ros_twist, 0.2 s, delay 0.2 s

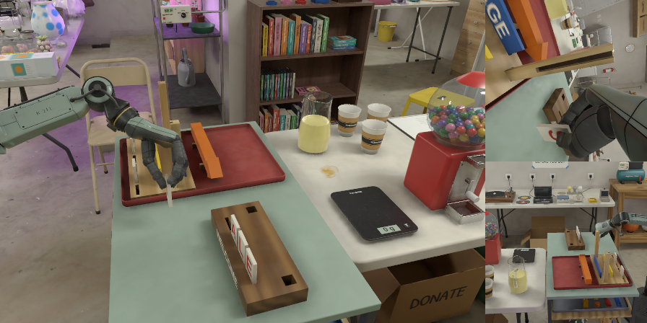R 350 -403 127, -47 -41 -78, 64 -77 2, 3, tips 20 44 148, 28 65 150, 5 67 150, -16 60 145. Base. Camera -287 -861 650, 79 32 -52, 38 -92 1

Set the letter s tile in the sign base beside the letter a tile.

twist: {linear: {x: 0.019, y: -0.223, z: -0.005}, angular: {x: 0.00, y: 0.00, z: 0.00}}
gripper: {position: 0.000}
thumb: {thumb_x: 0.000, thumb_y: 0.000, thumb_z: 0.000}
index: {index_x: 0.000, index_y: 0.000, index_z: 0.000}
middle: {middle_x: 0.000, middle_y: 0.000, middle_z: 0.000}
ring: {ring_x: 0.000, ring_y: 0.000, ring_z: 0.000}
cmd_vel: {linear: {x: 0.000, y: 0.000}, angular: {z: 0.00}}
